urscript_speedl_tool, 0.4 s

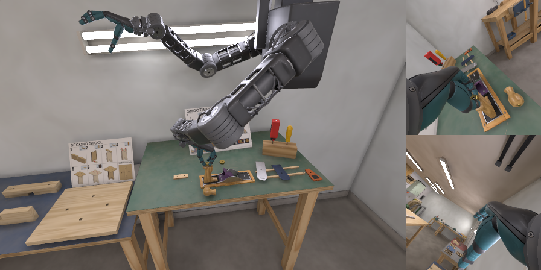R -391 -20 778, -78 57 -27, -54 -82 -19, 96, tips 15 -12 123, 21 106 124, 4 106 125, -13 107 122. L -10 554 737, 2 100 0, -100 2 -10, 13, tips 16 -34 124, 22 -61 126, 4 -63 125, -12 -56 122. Base. Camera 680, -3 47 88, 100 5 0

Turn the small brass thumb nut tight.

speedl(in_tool([0.000, 0.000, 0.000, 0.00, 0.00, 0.00]), a=5) # right
rq_move(0) # right
set_thumb([0.000, 0.000, 0.000]) # right
set_index([0.000, 0.000, 0.000]) # right
set_middle([0.000, 0.000, 0.000]) # right
set_ring([0.000, 0.000, 0.000]) # right
speedl(in_tool([-0.002, -0.001, 0.001, 0.00, -0.01, 1.31]), a=5) # left
rq_move(254) # left
set_thumb([0.000, 0.000, 0.000]) # left
set_index([0.000, 0.000, 0.000]) # left
set_middle([0.000, 0.000, 0.000]) # left
set_ring([0.000, 0.000, 0.000]) # left
set_base([0.000, 0.000, 0.000])
